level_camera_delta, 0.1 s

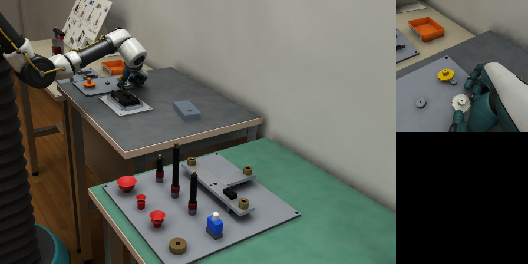R -246 565 1527, -44 88 21, 44 0 90, 25, tips 16 19 107, 17 75 108, 6 44 74, -10 40 66, -22 39 60. Base. Camera 567, 2 44 90, 100 -5 0

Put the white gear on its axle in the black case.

R500503500t500500499i500500500m500500500r500501500l500500499 B500500500
